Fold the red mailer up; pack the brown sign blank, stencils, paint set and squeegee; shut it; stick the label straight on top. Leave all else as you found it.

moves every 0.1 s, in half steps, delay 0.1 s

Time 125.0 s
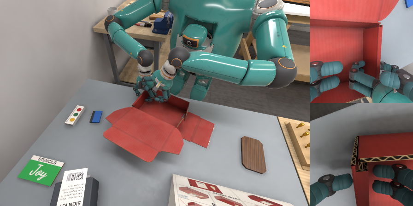C551 R491648379495599487587498451029t500477630i512524631m488524631e451580446 L504620362462592513422461549048t500532630i512469631m488465633e596567336

R504446501t500491501i500508502m500508502 L605498458497502482500t500500501
R508418497502500500500t500488507i500517513m500516513 L599500449499500482500
R514412489504502497500t500480514i500518514m500518514 L594504442499500482500t500499500
R536434472506504497500t500484514 L593506438497502482500
R561470451508504497500i500507505m500507505 L593506438497502484500t500500499
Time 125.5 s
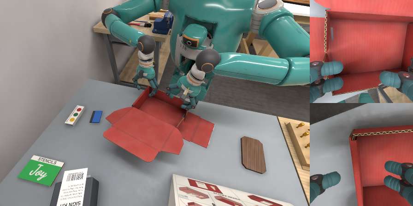C551 R495628375496599489586498449070t500456642i512543644m488543644e452571440 L534619347477597510417476551046t500531630i512469631m488469631e622560332

R570508446510502496500i500504502m500504502 L593504438498500486500
R561540451508502499500t500499500 L593504436498500486500
R539564469i500501501 L587516441500500490500
R516576487t500499500 L582536444
R502572498t500499500 L565564453500500498500e547508512
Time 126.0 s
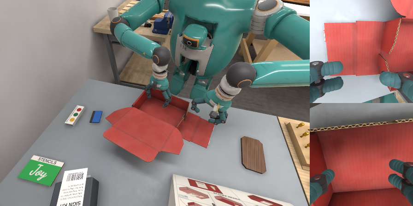C551 R509637365496600494585500448078t500452645i512547646m488547646e463575426 L557622331486599509415484551046t500532630i512469631m488469631e637557334

R498558500 L545586464
R500538500 L527590479
L514582489
R500504502 L505566495
L502552500
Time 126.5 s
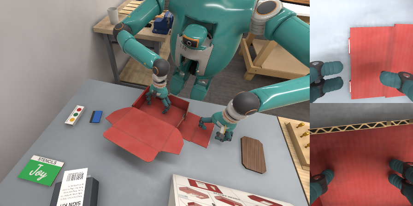C551 R509647365497600494586500448079t500452645i512547647m488547646e465582427 L566643324487599509415484551046t500532630i512469631m488469631e644563336

L500532502
L500514500
hold
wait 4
R500502502
hold
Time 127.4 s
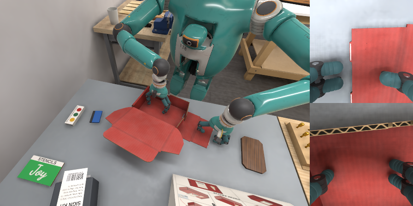C551 R509648366497600494585500448079t500452645i512547647m488547646e465582427 L566648324487599508415484551046t500532630i512469631m488469631e643567337

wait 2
R500504500
R500510500
R500516500
R500520502i500501500
R498524502 L500502500
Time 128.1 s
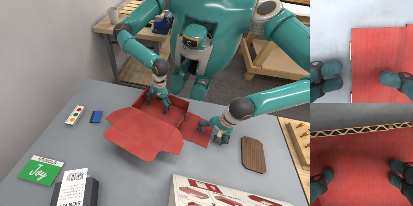C551 R509648365497600493586499448078t500451645i512547646m488547646e465582428 L566648324487599508415484551046t500532630i512469631m488469631e643567337

R498526502i500502501
hold
Ri500503502
Rt500501501
hold
Rt500502501i500504502
R496528503i500504502 L502498500
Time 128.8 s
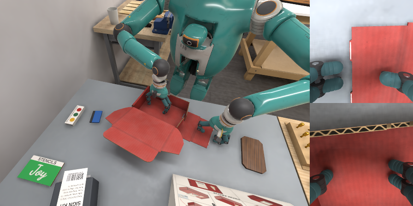C551 R509648365497600494586499448079t500450645i512546646m488547646e465583427 L566649325487599508415484551046t500532630i512469631m488469631e643567337

Ri500505502 L505498505500496500500
Rt500502501 L508500509500494500500
R498526502i500505502 L508500511500494500500
Ri500506502 L505500507
Rt500502501i500506503
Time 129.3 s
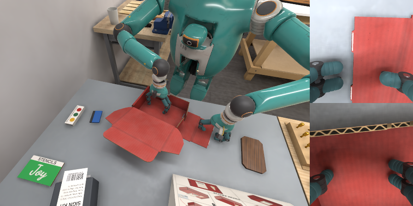C551 R509648365497600494586499448079t500451645i512546646m488547646e465583427 L568649327486599508413484548046t500532630i512469631m488469631e645567337

hold
hold
Ri500507502
R498528502t500502500i500508501
hold
Rt500502500 L497498496
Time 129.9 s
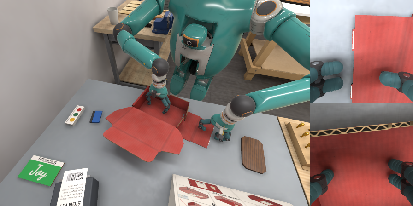C551 R509648365498600493586498448078t500451646i512546647m488547646e465583428 L568648327486599508413484548046t500532630i512469631m488469631e646567337

hold
Ri500508500
L499502496
hold
Ri500508501
L498506498
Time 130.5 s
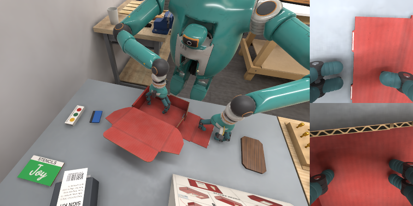C551 R509648365498600493586498448078t500452645i512547646m488547646e465583428 L568648327486599508414484548046t500532630i512469631m488469631e646567337

L500510498
Ri500509501 L500512498
L500512498
L500512498500498500500
L500512498
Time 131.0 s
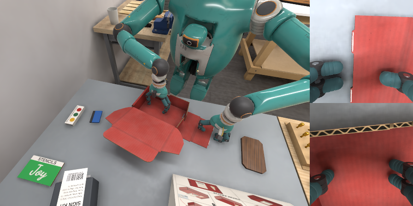C551 R509648365498600493586498448078t500452645i512547647m488547646e465583428 L568650327486599508414484548046t500532630i512469631m488469631e645568337

Rt500501501 L500500498
hold
Rt500500501
hold
Ri500510500
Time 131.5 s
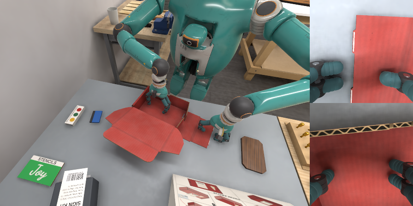C551 R509648365498600493586499448078t500452646i512547647m488547646e465583427 L568650327486599508413484547046t500532630i512469631m488469631e646568337

hold
L496502499
L494502501
Rt500499500i500510501 L492502503
L490504504
L490502502
